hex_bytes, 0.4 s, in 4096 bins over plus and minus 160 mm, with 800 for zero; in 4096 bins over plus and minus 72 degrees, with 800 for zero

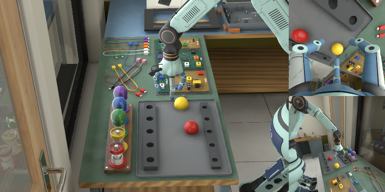R 73 954 1443, -1 100 0, -6 0 100, 72, tips 0 -44 147, 38 22 147, -38 22 146. Base. Camera 1061, -2 56 83, 100 3 0

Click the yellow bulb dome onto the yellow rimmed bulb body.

5F29589B08067FC8547F4800800800800800800800800800800800800
